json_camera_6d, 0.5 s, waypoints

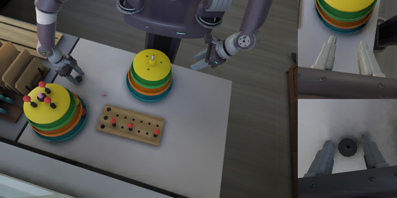R -366 -111 986, 31 49 81, -25 87 -43, 52. L 200 -155 804, -57 20 80, 30 -85 43, 40. Base. Camera 887, 8 -43 -90
{"right": {"position": [-0.366, -0.111, 0.986], "rotation": [0.916, 0.071, -0.395, -0.252, 0.868, -0.427], "gripper": 0.052}, "left": {"position": [0.200, -0.155, 0.804], "rotation": [-0.764, -0.481, -0.430, 0.298, -0.854, 0.427], "gripper": 0.040}, "base": [0.000, 0.000, 0.000]}

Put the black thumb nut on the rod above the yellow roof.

{"right": {"position": [-0.366, -0.113, 0.982], "rotation": [0.915, 0.071, -0.396, -0.252, 0.869, -0.426], "gripper": 0.021}, "left": {"position": [0.200, -0.155, 0.804], "rotation": [-0.765, -0.481, -0.430, 0.296, -0.854, 0.428], "gripper": 0.040}, "base": [0.000, 0.000, 0.000]}
